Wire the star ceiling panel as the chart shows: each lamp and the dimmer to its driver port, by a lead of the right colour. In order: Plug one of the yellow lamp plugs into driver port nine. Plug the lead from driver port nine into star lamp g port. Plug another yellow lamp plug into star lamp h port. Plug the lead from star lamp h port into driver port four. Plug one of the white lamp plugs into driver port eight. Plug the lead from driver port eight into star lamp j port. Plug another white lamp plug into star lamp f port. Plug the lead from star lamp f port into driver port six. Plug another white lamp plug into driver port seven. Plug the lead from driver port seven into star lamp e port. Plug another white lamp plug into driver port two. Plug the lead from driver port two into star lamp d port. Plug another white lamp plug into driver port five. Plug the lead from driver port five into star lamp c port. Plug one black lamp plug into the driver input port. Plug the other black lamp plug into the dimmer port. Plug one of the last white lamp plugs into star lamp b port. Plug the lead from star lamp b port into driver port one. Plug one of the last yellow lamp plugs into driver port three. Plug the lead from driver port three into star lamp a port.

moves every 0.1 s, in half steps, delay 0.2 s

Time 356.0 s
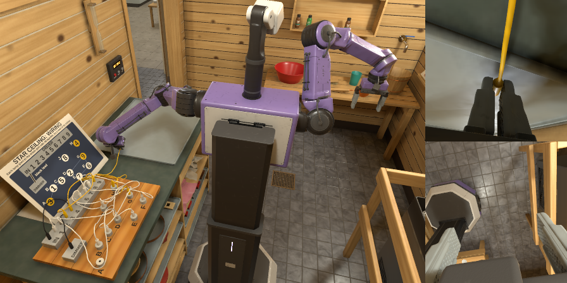C537 R670662529500600500597500476094e594577510 L380742561501582558400500502011e448666566

L528394393472520498500
L532406374468522497500
L534418362466524499500
L537432352464528498500e467466491
L540442347462528498500
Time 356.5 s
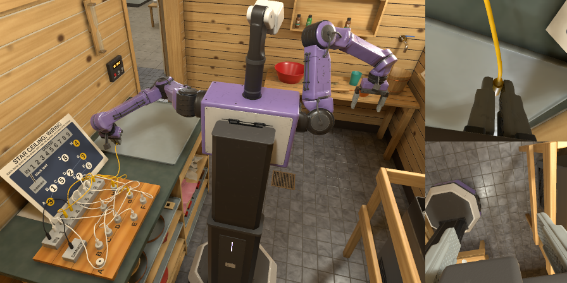C537 R670662529500600500597500476094e594577510 L384722545505590544401500512011e448657569

L539432351463528500500
L537420361465526501500
L537422361466526505500
L538436355466526507500
L540460347465526511500e468510477
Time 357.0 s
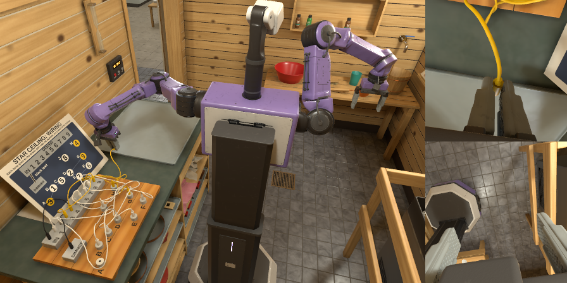C537 R670662529500600500597500476094e594577510 L392708515510598519405505530011e442650567

L539480341464528513500e465524472
L540494337464528517500e464534468
L540498337465530521500
L542500337463530527500
L542500337463530531500
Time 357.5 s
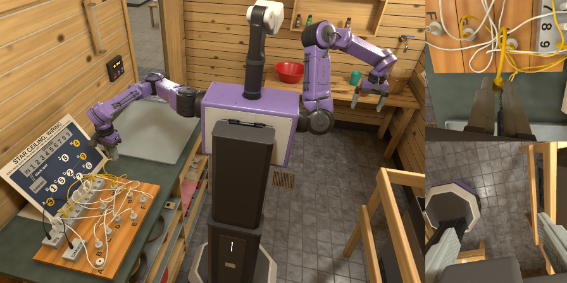C537 R670662529500600500597500476094e594577510 L400700481502600492412506547011e433652561

L542500337462528535500
L542502337463528537500
L540506345463526537500
L538510353463524537500
L538514365466522535500
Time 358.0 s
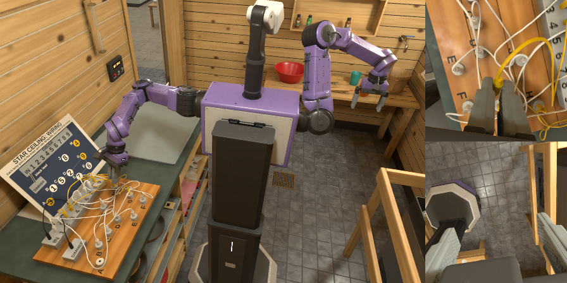C537 R670662529500600500597500476094e594577510 L407700452479594473422501563011e423653550

L536522375468520536500
L532534384470518534500
L528550391470518532500
L527570397471516530500
L525584405473514529500
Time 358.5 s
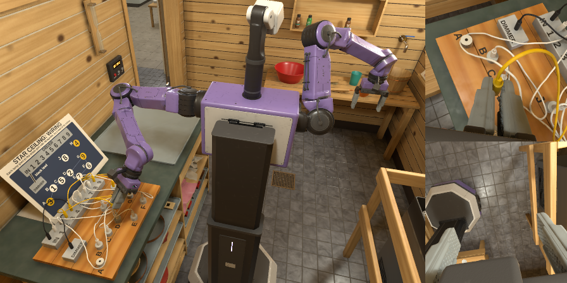C537 R670662529500600500597500476094e594577510 L415705422449575459435497576011e407643515

L525582426479508522500
L520570447484504515500
L513544470490502508500
hold
hold
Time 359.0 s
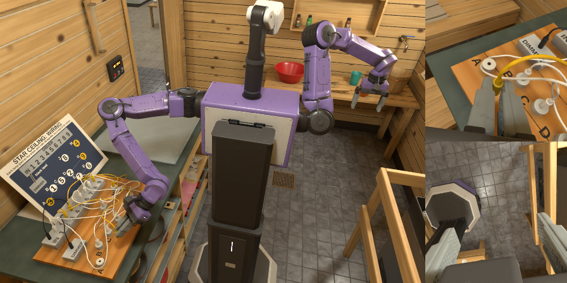C537 R670662529500600500597500476094e594577510 L419720406434559453442499581011e409643485

L500502500
hold
hold
L481508486
L459514473
L447520462
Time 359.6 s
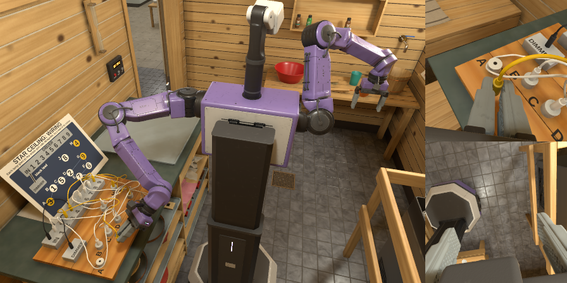C537 R670662529500600500597500476094e594577510 L419722406433557452442500581011e410643484

L445520461500500498500
L450520465
L456518468
L461518473
L468518479
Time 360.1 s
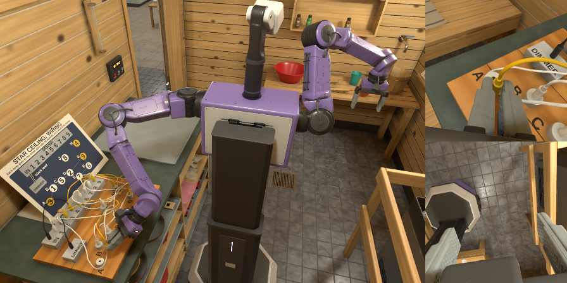C537 R670662529500600500597500476094e594577510 L409726398433558453442500582011e411644481

L475516482
L483514486
L490514492
L495514497
L498514500
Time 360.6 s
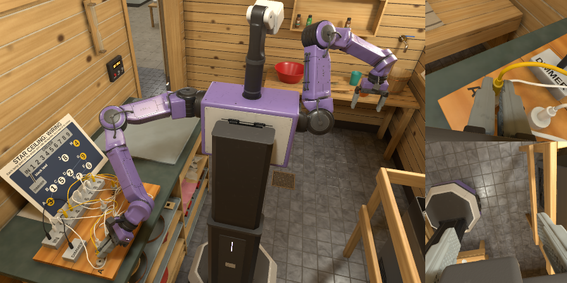C537 R670662529500600500597500476094e594577510 L404729394434558453442500581011e412645479

L500514500
L500516500500500498500
L500516500
L500516500
L498522500503500497500
